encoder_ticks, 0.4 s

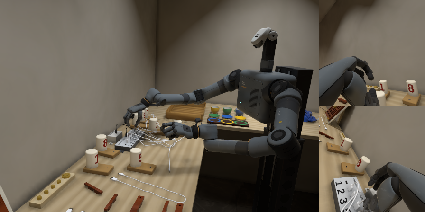R joints 41 42 -36 85 40 -49 24, 742 -202 124, 22 9 -97, 94 26 24, 31, tips 17 23 124, 26 71 124, 6 71 124, -13 40 67. L joints 35 57 -69 112 -43 -61 141, 609 93 170, 76 -37 -54, -65 -38 -66, 10, tips 18 -27 107, 25 -64 108, 6 -44 74, -13 -40 66. Torso joints 694. Base. Camera 826 1158 607, -17 -95 -26, -98 17 3
2513,2531,1641,3013,2503,1495,2323,31,17,23,124,26,71,124,6,71,124,-13,40,67,2451,2696,1260,3318,1553,1358,3647,10,18,-27,107,25,-64,108,6,-44,74,-13,-40,66,694,0,0,2048

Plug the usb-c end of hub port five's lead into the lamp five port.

2436,2568,1732,3149,2578,1525,2364,34,17,21,124,26,72,124,6,72,124,-13,40,66,2513,2788,1223,3387,1832,1416,3451,8,18,-29,108,25,-63,109,6,-44,75,-13,-40,67,694,0,0,2048
